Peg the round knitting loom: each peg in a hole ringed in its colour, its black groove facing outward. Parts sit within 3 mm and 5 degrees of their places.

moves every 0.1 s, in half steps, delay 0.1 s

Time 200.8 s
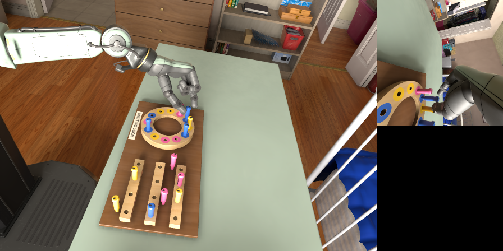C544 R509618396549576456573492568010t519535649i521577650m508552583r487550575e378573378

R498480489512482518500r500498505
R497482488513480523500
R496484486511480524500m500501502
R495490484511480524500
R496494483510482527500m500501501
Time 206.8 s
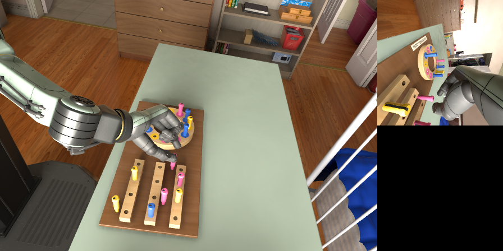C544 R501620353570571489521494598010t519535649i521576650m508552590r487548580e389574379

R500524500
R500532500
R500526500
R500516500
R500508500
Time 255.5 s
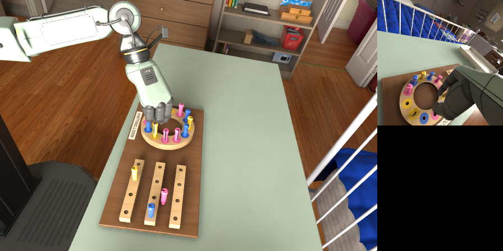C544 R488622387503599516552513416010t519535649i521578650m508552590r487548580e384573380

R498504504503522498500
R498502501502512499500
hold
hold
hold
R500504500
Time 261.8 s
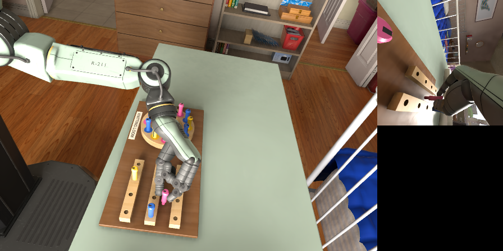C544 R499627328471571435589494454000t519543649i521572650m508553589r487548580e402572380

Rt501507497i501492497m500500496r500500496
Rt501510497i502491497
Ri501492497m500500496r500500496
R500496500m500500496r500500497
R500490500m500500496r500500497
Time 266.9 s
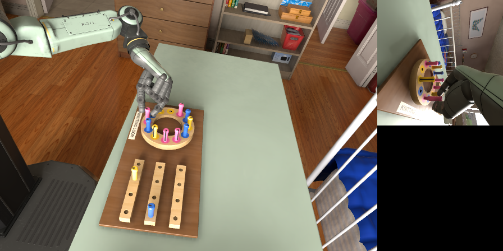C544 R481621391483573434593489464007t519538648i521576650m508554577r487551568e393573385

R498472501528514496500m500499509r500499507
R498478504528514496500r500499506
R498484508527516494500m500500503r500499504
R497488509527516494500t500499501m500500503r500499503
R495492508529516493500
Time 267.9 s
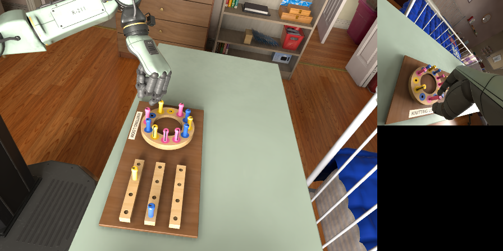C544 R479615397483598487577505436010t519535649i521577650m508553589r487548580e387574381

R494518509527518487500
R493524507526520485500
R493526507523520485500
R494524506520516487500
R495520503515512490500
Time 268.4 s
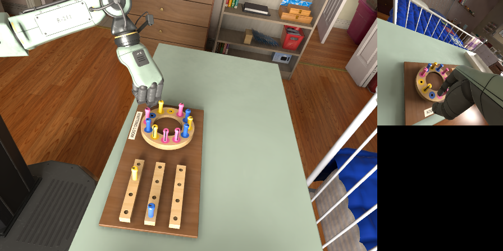C544 R478621400497599513565512425010t519535649i521577650m508553590r487548580e379573377

R498510501508508495500
hold
hold
hold
R499504498
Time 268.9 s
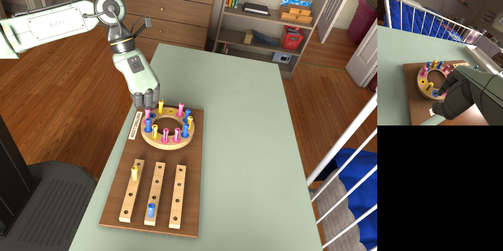C544 R478623401501598519562514423010t519535649i521577650m508553590r487548580e377573376

R498508497
R499510498
R500512500
R499516503
R499520503m499500500
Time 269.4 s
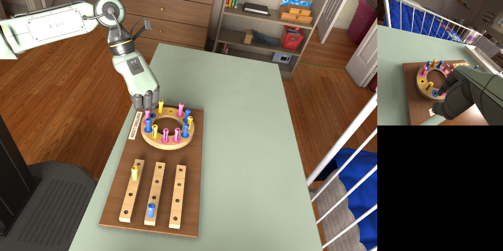C544 R478625400501598518562513422010t519535649i521577650m508553589r487548580e377573376

R498522501
R497524499504500502500
R496526501
R496524501505500504500m500500501
hold
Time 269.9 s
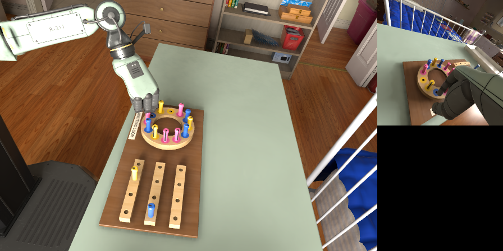C544 R478627400502598517562513422010t519535649i521576650m507552589r487548580e377573376

hold
R501508502504500502500
R504494502501498502500
R504474499498492504500
R506454494494486509500
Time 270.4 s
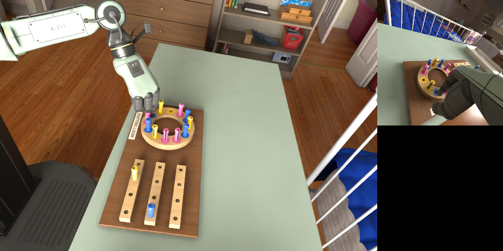C544 R478625400500599515564512424010t519535649i521577650m507552590r487548580e378573376

R507448478488478510500
R511452462483474511500
R514464441480472513500
R517476427479472511500
R515488421478472510500
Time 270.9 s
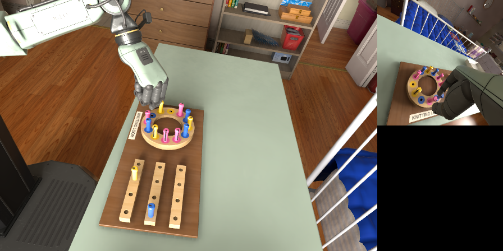C544 R481614387487599498579509440010t519535649i521577650m507552590r487548580e381573379

R515494421477472508500
R515500421476472506500
R513504422477472505500
R513506422476474504500
R513508422475474502500
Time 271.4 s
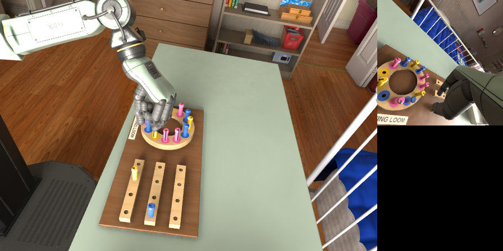C544 R485613364484595473592504461010t519535649i521577650m507552590r487548580e380573380

R512510423475472502500
R512510423475472502500
R512512423476474499500
R511512421475474498500
R509512422473474496500
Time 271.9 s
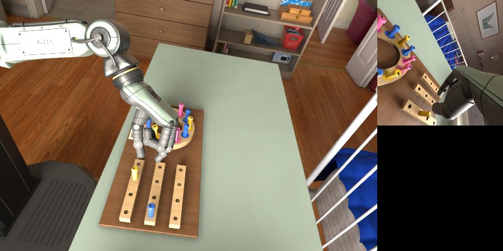C544 R488615343492587452599500483010t519535649i521577650m507552590r487548580e378573381

R509512422475474495500
R508514425477474494500
R509514430477474494500
R507512448480478494500
R504510469484484494500
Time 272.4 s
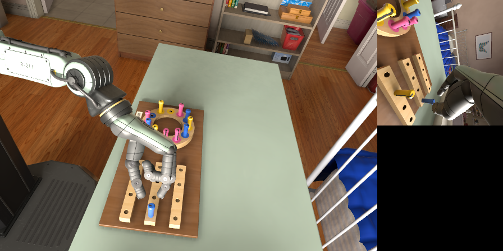C544 R492618320510573433599495510010t519535649i521577650m507552590r487548580e376573385

R500506486
hold
hold
hold
hold
R500508500
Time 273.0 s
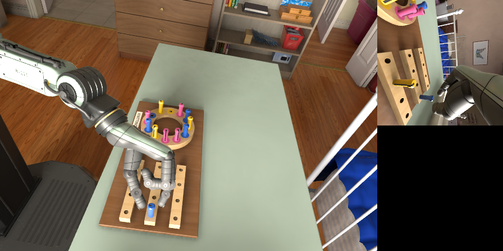C544 R492619318514571430599494513010t519535649i521577650m507552590r487548580e376573385

R501516502500498500500
R501526502
R500532500
R500526500
R500516500
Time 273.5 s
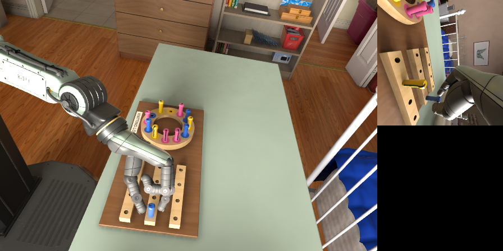C544 R492625318514571431599494514010t519535649i521577650m507552590r487548580e376573385

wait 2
R500500500
hold
Rt500503500i500499500
Rt500506500i500495500
Rt500506500
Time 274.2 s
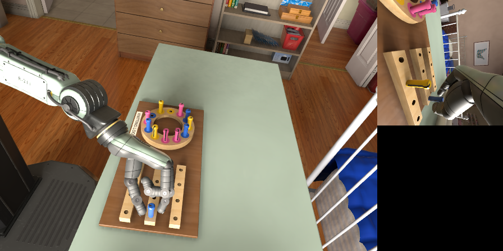C544 R492626318514571431599494514007t519538649i521575650m507552590r487548580e376573385

Rt500506500i501495500
Rt500506500i501495500
Rt500505500i501495500
Rt500503499i500498499m500500499
Rt501506497i501494497m500500497r500501498
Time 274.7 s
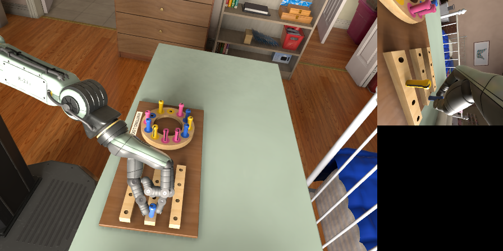C544 R492626318514570431599494514000t519543650i522571651m507552590r487548580e376573385

Rt501510496i501491496m501499496r500500496
Ri501490497m501500496
Rt501510497m500500496r500500496
R500494500m500500496r500500497
R500490500m500500496r500500497
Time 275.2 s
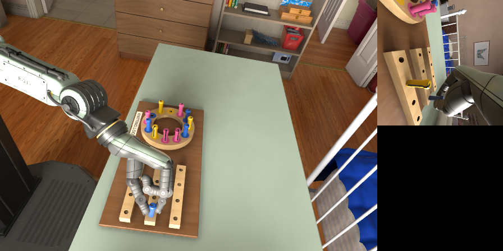C544 R492626318514571431599494514000t519544648i521570650m508552584r487548575e376573385

R500486500500502500500m500500496r500501497
R500482500
R499478503500506500500m500500496r500501497
R501478509500512500500
R500476529499512498500m500501497r500501497
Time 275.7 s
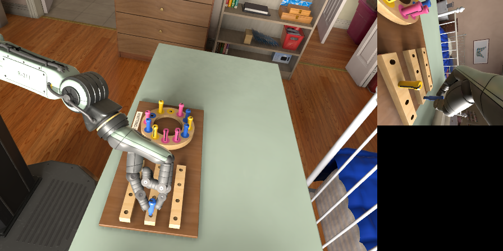C544 R492621319512571430599493510000t519544648i521570650m508553579r487550570e376573385

R496476553499512498500
R494478571500512500500
R491478582500512500500m500501499r500501499
R492480586499512498500
R493480588500510500500
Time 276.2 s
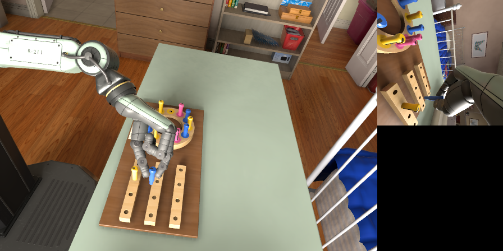C544 R490614339504570428600492497000t519544648i521570650m508554576r487551567e371572381

R493482588502510499500
R494482590502512499500
R494484593501512502500
R493484595501512502500
R492488601501512502500
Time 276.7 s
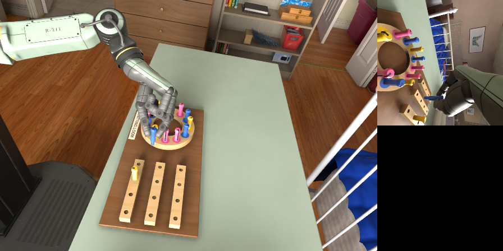C544 R487609364497570429599490487000t519544648i521570650m508554576r487551567e378573377

R493492603501512502500
R492498601501514502500
R491506599501514502500
R494518593501512502500
R497538572501512502500
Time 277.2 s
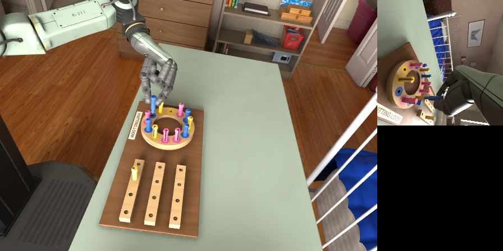C544 R485609389490570429597489476000t519544648i521570650m508554576r487551567e389573382

R498550549501514502500
R499546524501512502500
R501536509503510501500
R500524500
R500512500
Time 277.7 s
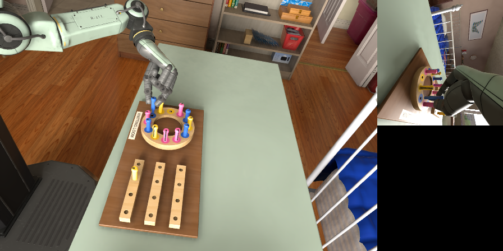C544 R484620398483570431593489466000t519544648i521570650m508554576r487551567e399572390

R500506500
hold
hold
R497504499
R496506501
R497506499
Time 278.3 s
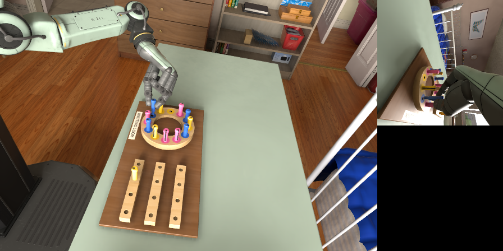C544 R484621398483570431593490466000t519544648i521570650m508554576r487551567e399572390

hold
R500504500
R500504500
R500506500
R500508500
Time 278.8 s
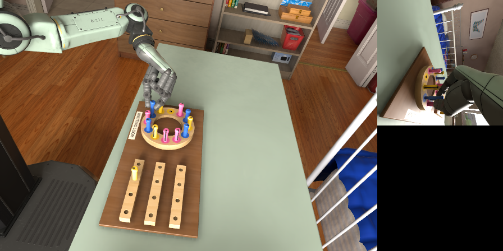C544 R484622398483570431593489466000t519544648i521570650m508554576r487551567e399572390

R500508500
Rt503509498
R499504498500500500500
hold
Rt502507498i501493498
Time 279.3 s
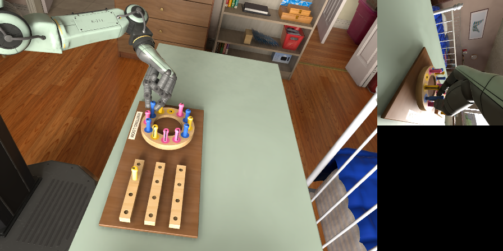C544 R484623398483570431593489466000t519544649i521570650m508554576r487551567e399572390

R499502498t501502499i501497499
Rt500499500i500501500
R500500500
Rt500499500i500501500
R500498500t500499500
Rt500497500i499503500
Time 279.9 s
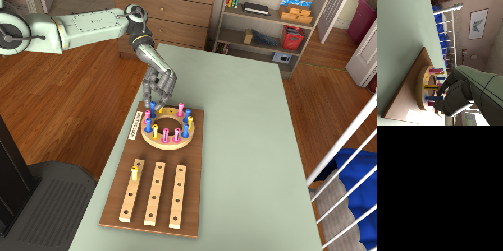C544 R484623398483570431593489466002t518542649i521572650m508554576r487551567e399572390

R500496500t501494500i499506500m500498503r500499504
R503494501502500499500t501494500i499505500m500499504r500497507
R502488499506494498500i500502500m500499509r500497508
R501480497512486500500m500501506r500499507
R499474496519478500500m500500504r500500505
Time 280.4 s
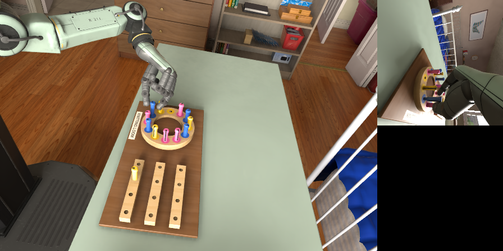C544 R484620398487574434595490470010t519536649i521577650m508553584r487548576e395573387

R499472496523474502500m500500503
R501476494523472502500r500500502
R507482496524472501500m500500503
R507486496524472504500m499500503
R506488494523472506500
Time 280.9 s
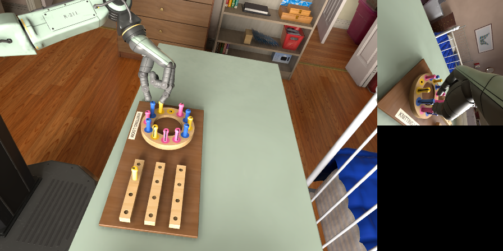C544 R486615398500587450600497495010t519536649i521577650m508553588r487548579e383573378

R503490493523474506500
R500490493523474506500m500500501
R497492492523474509500
R495494492523474509500
R490496492521476510500
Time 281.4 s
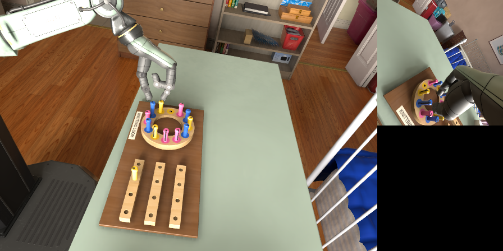C544 R486613397503596471598503521010t519536649i521577650m508553589r487548579e375573377

R485498491520476513500
R480500491520476513500
R476502492520476513500
R471506493520476516500
R471512493518476517500
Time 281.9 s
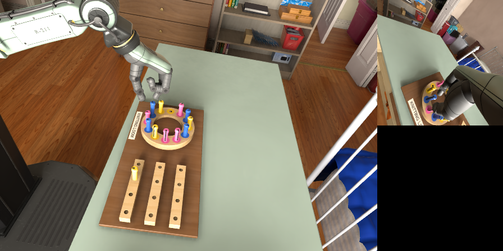C544 R479613395495599490589509544010t519536649i521577650m508553589r487548579e374573380

R473520491516476518500
R473528491515476519500
R482532495512482514500
R491534497507490510500
R496528498504496507500
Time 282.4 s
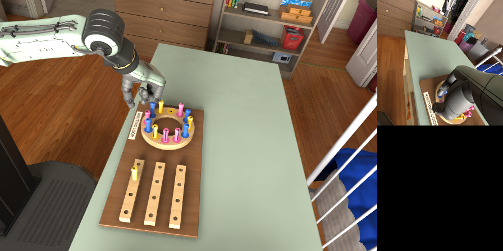C544 R473621394483598501578513561010t519536649i521577650m508553589r487548579e378573381

R500520500
R500510500
hold
R500500500
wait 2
R500504500
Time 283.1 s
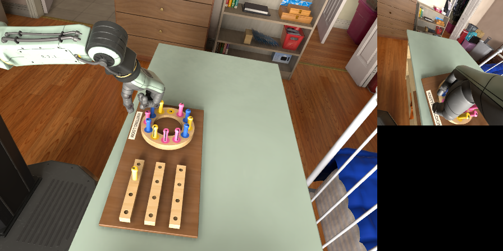C544 R473624394482598501577514562010t519536649i521577650m508553589r487548579e378573381

R499508498
R497512499498500501500
R496516501
R494522502
R494526499
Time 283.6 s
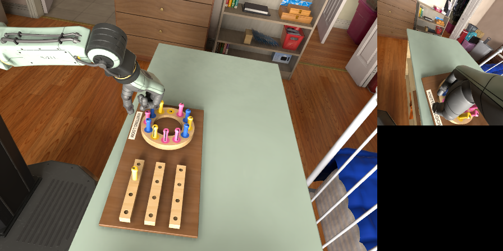C544 R473625394483598501578513562010t519536649i521577650m508552589r487548579e378573381

R494528499499500506500
R493528500
hold
R493520500498500508500
hold
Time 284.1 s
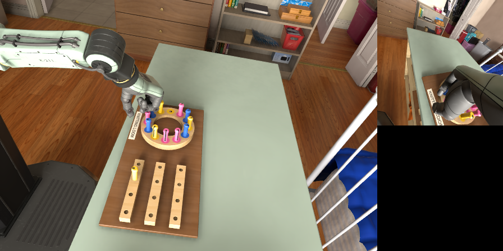C544 R473627394484599501578512562010t519536649i521577650m508552589r487548579e377573382

hold
R497508499499500506500
R499496498
R501476497499506503500m501500501
R502458492503514501500
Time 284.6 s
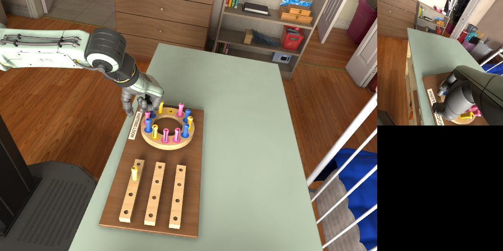C544 R473626394483598501578513561010t519536649i521577650m508553590r487548579e377573382

R502454470504520499500m499500500
R506462443503524498500m499500499
R511474421503526498500
R514486407503526498500
R514496400503526498500
